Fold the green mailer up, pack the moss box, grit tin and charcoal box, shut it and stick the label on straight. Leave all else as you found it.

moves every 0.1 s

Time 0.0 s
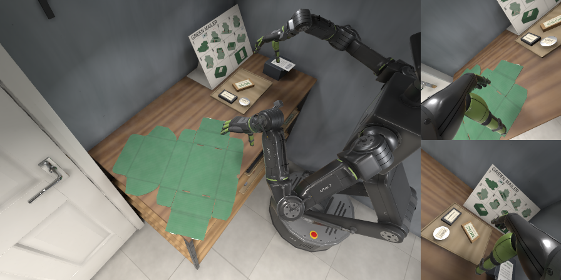C554 R568668494500600500421501562096t515488623i521606624m504606625r487607622l472604602e653651504 L532690393500600501578501438096t515512623i521394624m504394625r487393622l472396602e567691323

R502499500 L502499500
R502497500 L501496500
R502490500e499492499 L501490500e500492501
R501482500e499483500 L502483500e501483500
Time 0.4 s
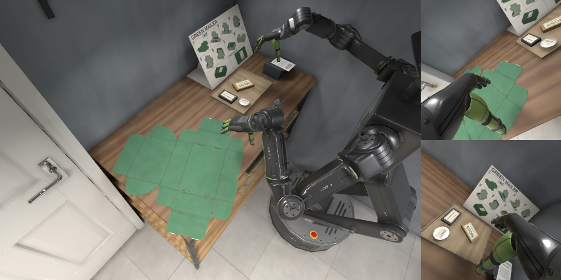C554 R568666494501600499421501562096t515488623i521606624m504606625r487607622l472604602e652650504 L532687393500600501578500438096t515512623i521394624m504394625r487393622l472396602e567689323

R501476500e500477500 L502476500e500477500
R502473500e499476499 L501472500e498476502
R502472500e499475498 L501471500e497476503
R501478500e499479499 L502477501e499479501
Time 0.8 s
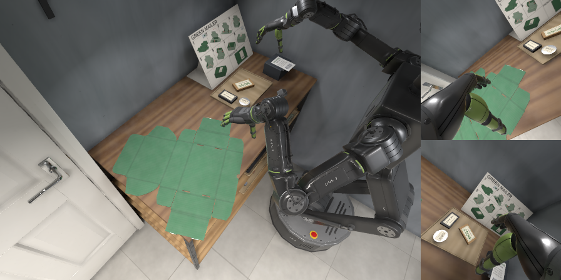C554 R568654494501600499421501562096t515488623i521606624m504606625r487607622l472604602e652639504 L532675393500600501578501438096t515512623i521394624m504394625r487393622l472396602e566679324

R502481500e499482500 L502481500e501481500
R502478500e499480500 L502478500e500479500
R502478500e499479500 L502478500e500479500
R502481500e500481500 L502481500e501481499
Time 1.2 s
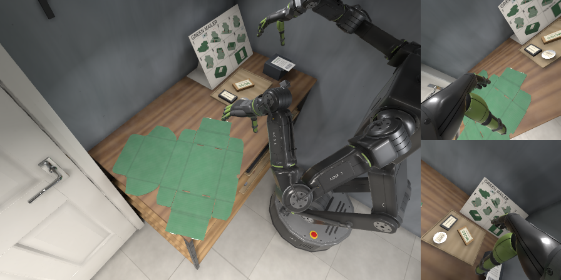C554 R568646494501600500421501562096t515488623i521606624m504606625r487607622l472604602e652630504 L532667393500600501578500438096t515512623i521394624m504394625r487393622l472396602e566670323

R502487500e500486501 L501487500e502485498
Re499495500
hold
L502499500
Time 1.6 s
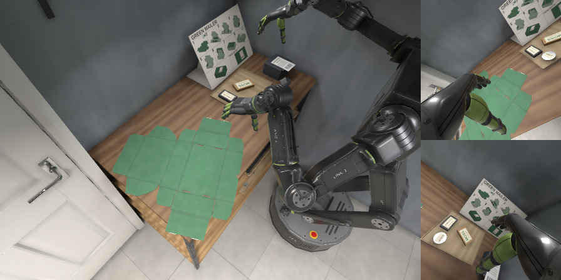C554 R568644494501600499421501562096t515488623i521606624m504606625r487607622l472604602e652627504 L532665393500600501578500438096t515512623i521394624m504394625r487393622l472396602e567666323

hold
hold
B500501501
B503506507
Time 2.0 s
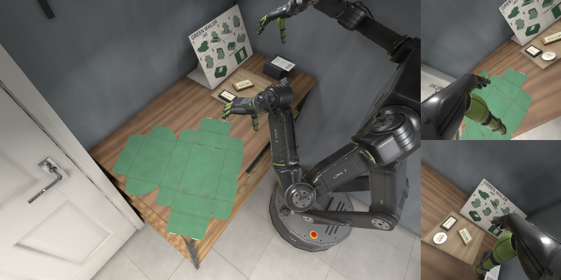C554 R568644494501600499421501562096t515488623i521606624m504606625r487607622l472604602e652627504 L532665393500600501579501438096t515512623i521394624m504394625r487393622l472396602e567666322

R501499500 B506514517
B510522527
B514531536
B517539546
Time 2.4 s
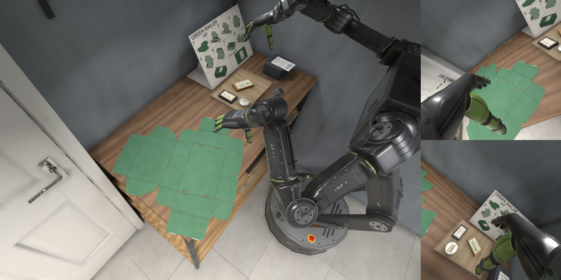C554 R548644478500600499416501554096t515488623i521606624m504606625r487607622l472604602e635627497 L522664375500600500584501446096t515512623i521394624m504394625r487393622l472396602e564666310

B519545554
B520550560
B522555564
B523558568
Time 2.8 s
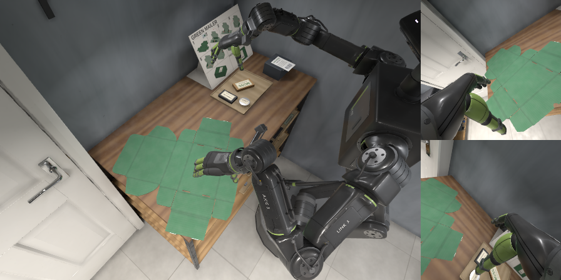C554 R514644440501600500407501538096t515488623i521606624m504606625r487607622l472604602e597627476 L507665333500600501593501462096t515512623i521394624m504394625r487393622l472396602e560666279

B523559570
B523560571
B523559569
B522556566
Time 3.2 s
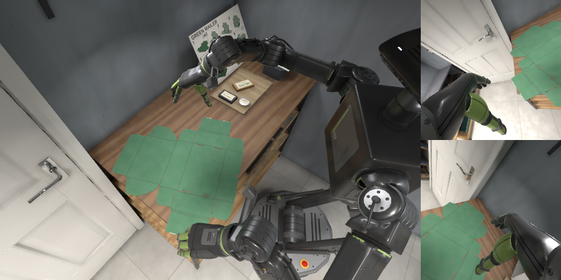C554 R483644389501600500401501517096t515488623i521606624m504606625r487607622l472604602e557627442 L499665283500600501598500483096t515512623i521394624m504394625r487393622l472396602e564666242

B521552561
B519547556
B517540549
B514534541
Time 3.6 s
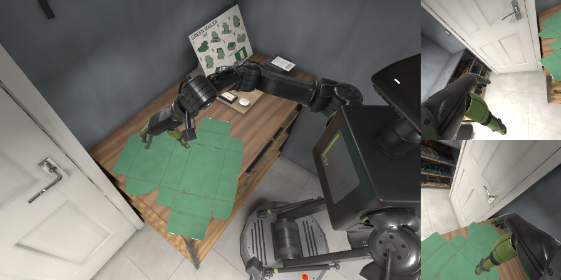C554 R468644347501600500400501501096t515488623i521606624m504606625r487607622l472604602e531627410 L502665245500600501600500499096t515512623i521394624m504394625r487393622l472396602e572666213

B511526531
B508517520
B504508510
hold
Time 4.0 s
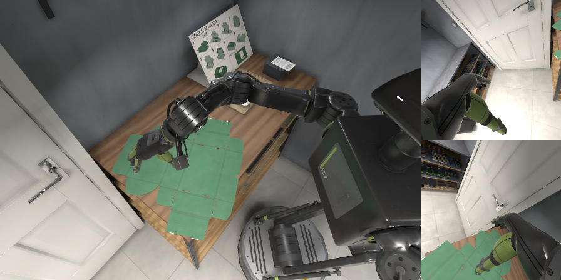C554 R465644332501600500400501495096t515488623i521606624m504606625r487607622l472604602e523627396 L504665232500600501600500504096t515512623i521394624m504394625r487393622l472396602e576666203

hold
hold
hold
hold
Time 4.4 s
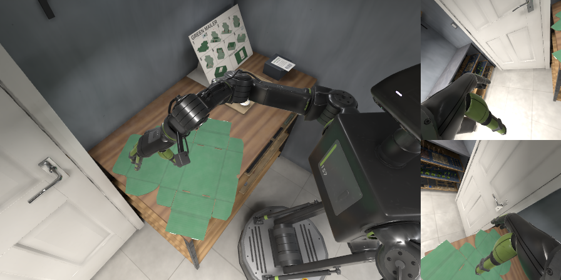C554 R465644333501600500400501495096t515488623i521606624m504606625r487607622l472604602e523627396 L504665234499600501600501504096t515512623i521394624m504394625r487393622l472396602e576666203

hold
hold
hold
hold
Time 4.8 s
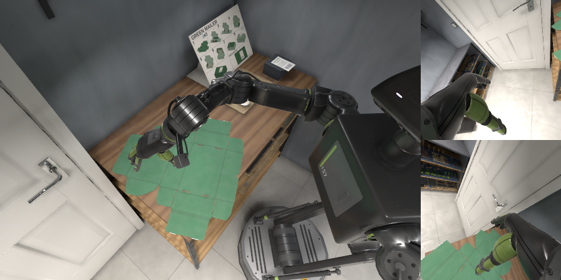C554 R465644333501600500400501495096t515488623i521606624m504606625r487607622l472604602e523627396 L504665233499600501600500504096t515512623i521394624m504394625r487393622l472396602e576666203

hold
Lt507496501i500497499m500499500
Lt537474501i501491496m500491499r500496499
Lt557443487i503475486m500478495r499487495l497496497
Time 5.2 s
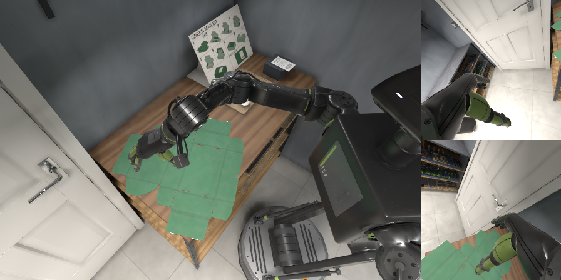C554 R465644333501600500400501495096t515488623i521606624m504606625r487607622l472604602e523627396 L504665233499600501600500504094t541498625i522389622m504388625r487390621l472395602e576666203

Lt549419466i505470479m500462483r497472485l494491493
Lt509414454i504473478m500465480r496470480l490484486
Lt485441465i503485485m500479484l491484485
Lt479471484m501492492r498490491l494490489
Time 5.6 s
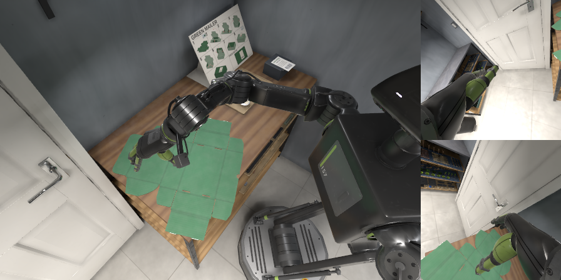C554 R465644333501600500400501495096t515488623i521606624m504606625r487607622l472604602e523627396 L504665233499600501600500504033t566403578i526361602m504349605r483358601l462380590e576666203

Lt488491496m501497497r499495495
Lt492496499m500497496l499497496
Rt507504501i500503499m500501500 Lm500497496l499497497
Rt537527501i501509496m500509499r500504499 Lm500500499
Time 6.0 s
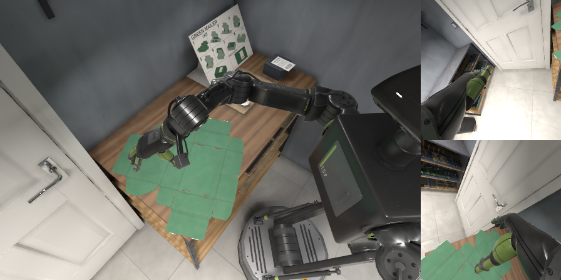C554 R465644333501600500400501495096t520491624i521607624m504607625r487607622l472604602e523627396 L504665233499600501600500504029t555397576i526360601m504346601r483355597l460378587e576666203

Rt557557487i503525486m500522495r499513495l497504497 Lt500499498l499498497
Rt549581466i505530479m500538483r496528485l494509493 Ll500498497
Rt509586453i504527478m500534480r496530480l490516486 Ll500500499
Rt485559465i503515485m501521484l491516485
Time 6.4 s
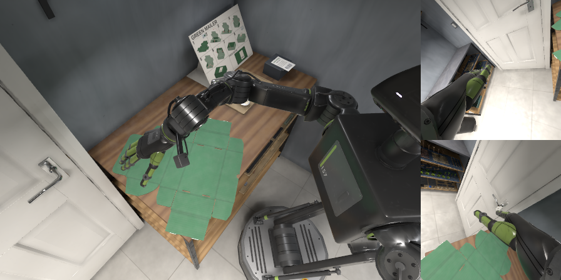C554 R465644333501600500400501495042t576586583i526637604m504648607r484638604l464615594e523627396 L504665233499600501600500504028t556396574i526360601m504347602r483355597l460377585e576666203

Ri501505494m501508492r498509492l495507493
Rt489508497i500499500m500502498l498503497
Ri499482510m500489508r500496504l499502497
Rt501498501i498460509m500464517r502476513l501491505 Li500497496
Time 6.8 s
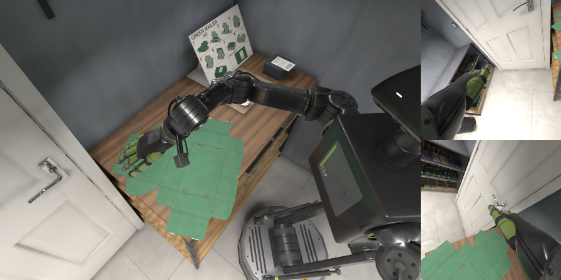C554 R465644333501600500400501495019t559601576i525626612m504644610r483639603l461619590e523627396 L504665233499600501600500504028t556396574i526360601m504347602r483355597l460378585e576666203

Rt504495503i498451499m500446510r503453513l504471510
Ri498465491m500449498r503450502l506456503
Rt504497501r502465494l505465495
Ri500495497r501484494
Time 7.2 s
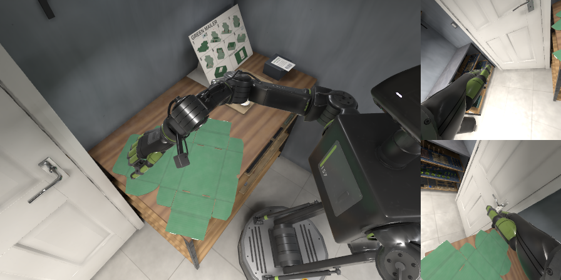C554 R465644333501600500400501495000t564596579i523582606m504586613r486583609l468573594e523627396 L504665233499600501600500504028t556396574i526360601m504347602r483355597l460378585e576666203

Rt501499501i500498499m500496498r501493496
Rl501497498
Re498509494
Re496518488
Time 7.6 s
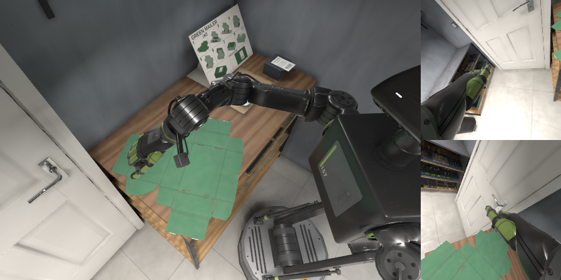C554 R465644333501600500400501495000t564596580i523581605m505584611r487579606l469569592e522628395 L504665233499600501600500504028t556396574i526360601m504347602r483355597l460378585e576666203

Re495526483
Re497526481
Re498526478
Re499525475
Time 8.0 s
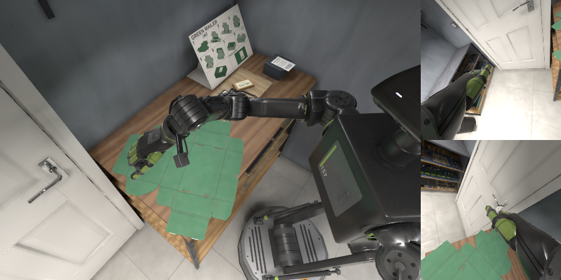C554 R465644333501600500400501495000t564596580i523580605m505584611r487579606l469569592e521640387 L503665233500600501600500504028t556396574i526360601m504347602r483355597l460378585e576666203

Re500521474
Re502520476
Re503518474
R502500501e504517471
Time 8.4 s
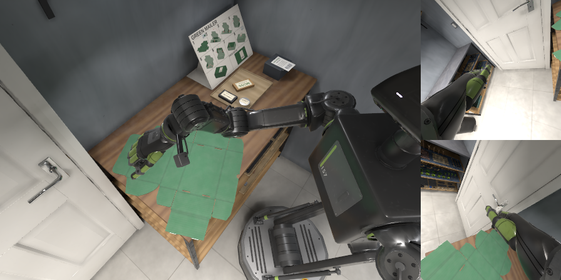C554 R465643333500600500400500495000t564596580i523580605m505584611r487579606l469569592e522649376 L504665233499600500600501504028t556396574i526360601m504347602r483355597l460378585e576666203

Re504512477
hold
R501499502500500500500
R501499502
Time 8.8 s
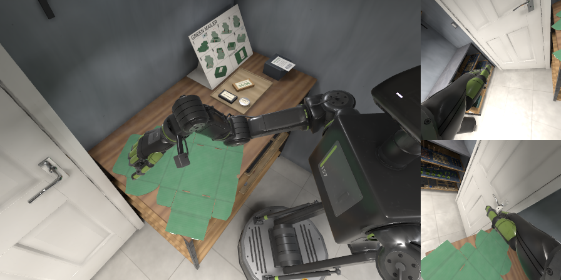C554 R465644333501600500400501495000t564596580i523580605m505584611r487579606l469569592e523652371 L504665233499600501600500504028t556396574i526360601m504347602r483355597l460378585e576666203

hold
R501499501 L501499501
R497507511493499498500e501508514 L494509513502507498500e497498500
R493520526482498495500e503519536 L484523529505516494500e487503507
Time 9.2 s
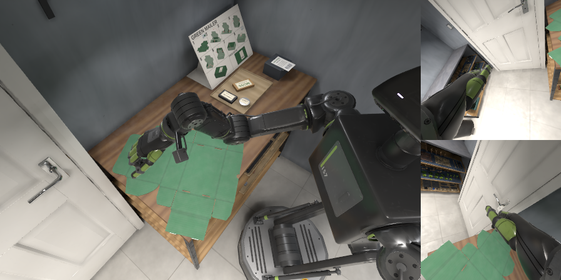C554 R464646335503600492400503494000t564596580i523580605m505584611r487579606l469569592e523653373 L502668237502600503600498496028t556396574i526360601m504347602r483355597l460378585e576665203

R490528540475498495500e508528552 L478530541506520493500
R490529547473500496500e514530555 L477531546506521494500
R493529550475503498500e521534550 L479530546506520495500
R497528551478505501500 L481529544505519496500
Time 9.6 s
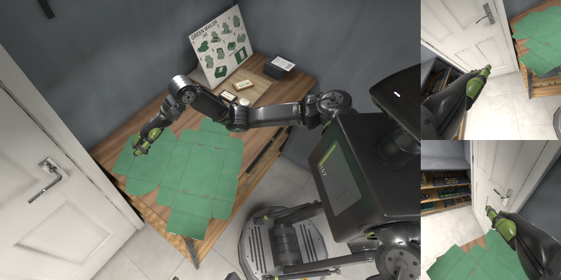C554 R460659354507590456400505494000t564596580i523580605m504584611r487579606l469569592e529667396 L491682257514599509593490465028t556396574i526360601m504347602r483355597l460378585e565671212

R501527553482507503500 L482528545504519498500
R504528554487509504500 L482527547504518499500
R507529553494510504500 L482525548503517501500
R509530552499510504500 L482524549502516502500
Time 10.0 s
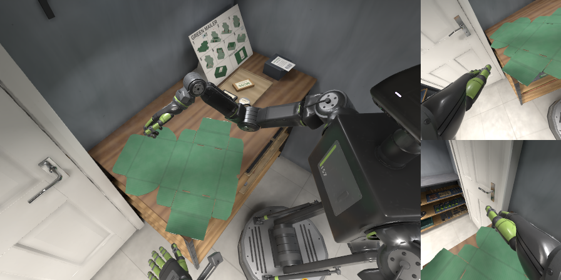C554 R461671377495582443400499507000t564596580i523580605m504584611r487579606l469569592e542682409 L483694277518598509580491440028t556396574i526360601m504347602r483355597l460378585e554677225

R512531550503510504500 L482523550500515504500
R516531547507510503500 L482522551498515505500
R520531545511510501500 L482520551497514507500
R522532543514509500500 L482518550496514508500
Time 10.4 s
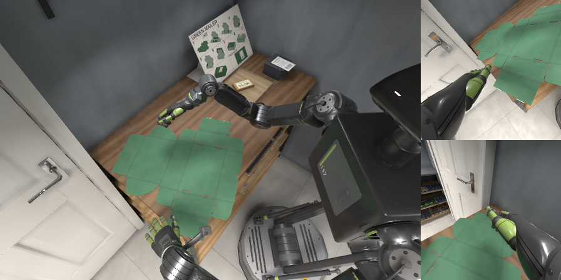C554 R468686398484588455403493522000t564596580i523580605m504584611r487579606l469569592e558690419 L475704300513599503565494424028t556396574i526360601m504347602r483355597l460378585e545678241

R525531541516509499500 L487512535497510506500
R528529539517509498500
R531526538519509497500 L500499499500500502500
R533523536520508496500
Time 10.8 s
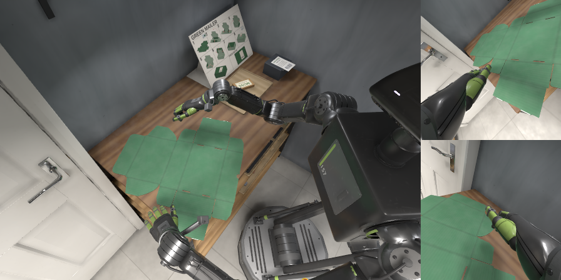C554 R480699417482597482406489532000t564596580i523580605m504584611r487579606l469569592e574694427 L472706306509600500560495420028t556396574i526360601m505347602r483355597l460378585e542678248

R536521536521508495500
R538520537521509494500
R527512525515506495500
R511503509
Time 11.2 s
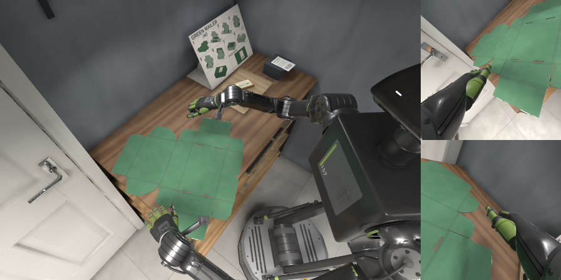C554 R493706431488599508409486538000t564596580i523580605m504584611r487579606l469569592e589694433 L472706306509600500560495420028t556396574i526360601m505347602r483355597l460378585e542678248

R502500500502500499500
hold
R501498499
hold
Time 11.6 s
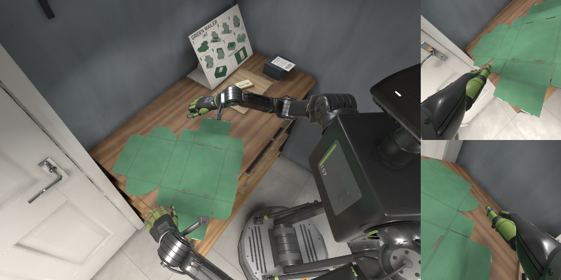C554 R493706431488599509408486538000t564596580i523580605m504584611r487579606l469569592e589693433 L472706306509600500560495420028t556396574i526359601m505347602r483355597l460378585e542678248

hold
R503497499 L503498499
hold
hold
hold
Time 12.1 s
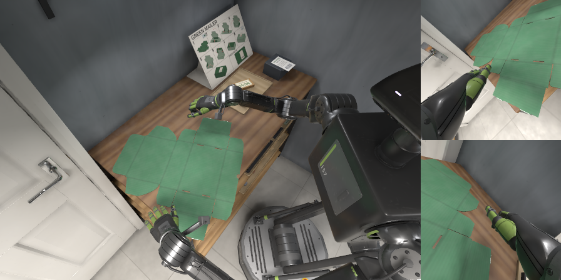C554 R493706431488599509408486538000t564596580i523580605m504584611r487579606l469569592e589693433 L472705306509600500560495420028t556396574i526359601m505347602r483355597l460378585e542678247

R498512499 L498512499
R495524499 L496525499
R494529499 L495531500
R494528499 L495528500
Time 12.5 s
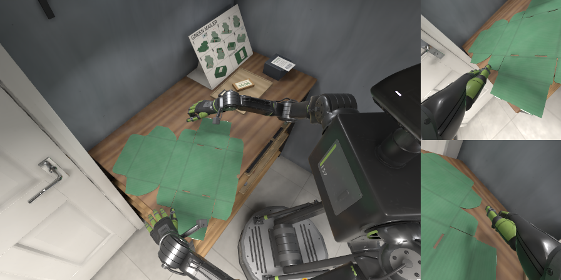C554 R491714431489599509408486538000t564596580i523580605m504584611r487579606l469569592e590696430 L470714307509600500560495420028t556396574i526359601m505347602r483355597l460377585e543680249

R496523499 L497522499
R499517499500501500500 L499516499
R500514499 L501514499
R500512499 L501512499
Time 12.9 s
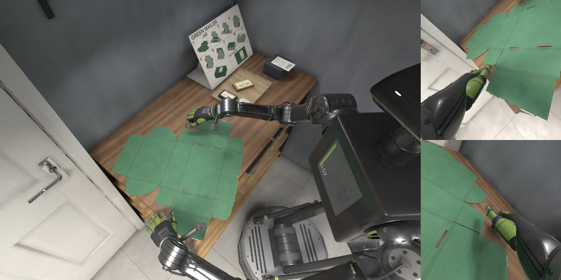C554 R490724431489599509409486538000t564596580i523580605m504584611r487579606l469569592e591698428 L469723307509600500560495420028t556396574i526359601m505347602r483355597l460377585e544682251

R501507499 L500507499
hold
hold
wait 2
R500498499 Li500497496
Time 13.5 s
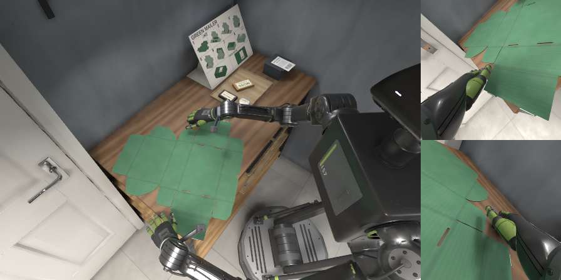C554 R490726431489599509409486538000t564596580i523580605m504584611r487579606l469569592e591699427 L469725307509600500560495420028t556396574i526359600m505347602r483355597l460377585e544683252

hold
R500498499
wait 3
R501499499
R501501499 L502501499
R501502500 L502502499
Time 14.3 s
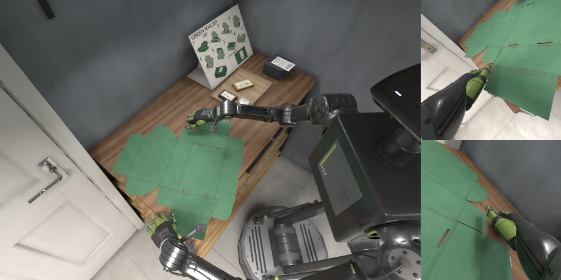C554 R489726431489599509409486538000t564596580i523580605m504584611r487579606l469569592e591699427 L469726307509600500560495420028t556396574i526359600m505347602r483355597l460377585e544683252

R501502500 L501502499
R500501499 L501502499
R500501499
R505501498 L502501500
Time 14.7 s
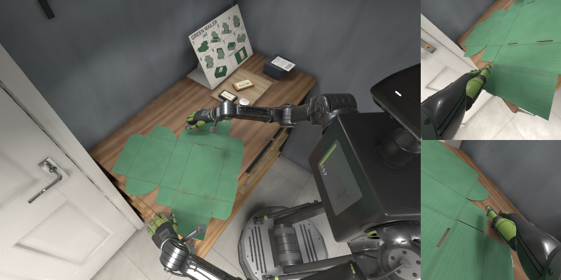C554 R489727431489599509409486538000t564596580i523580605m504584611r487579606l469569592e591699426 L469727307509600500560495420028t556396574i526359600m505347602r483355597l460377585e544683252

R514502495 L503502500
R520501493 L504503501i501497496
R522502492 L504502500
R522503492 L504502501i502498496m500500501
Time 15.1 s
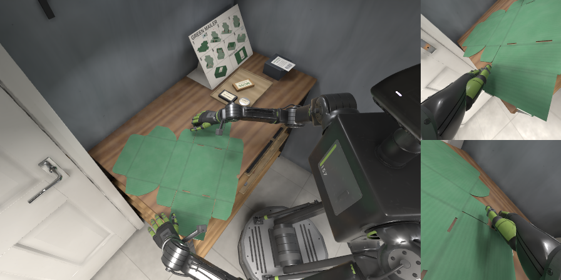C554 R496728429488599509409486538000t564596580i523580605m504585611r487579606l469569592e598700426 L470728307508600501561496421029t556396574i526357598m504347602r483355597l460377585e545684252

R521503492 L504502501i502498496m501501501
R522503492 L504501502i502499496m501501501
R522504492m501498501 L504501502m502501501
R523504493m501497501 L504501502i502501498m503500500
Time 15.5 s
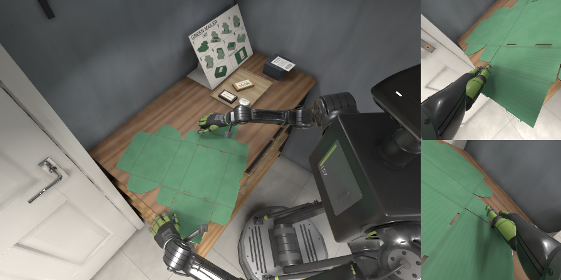C554 R504728425487599509409485538000t564596580i523580605m505587610r487579606l469569592e607700425 L471728307508600501561496421030t556396574i527356595m501347602r483355597l460377585e546685252

R523504493 L504500502i501502500m505500501
R523505492m500496501 L505500503i501500500
R523505492m500495501 L505501503
R524505492 L505501504i500500501m507503503
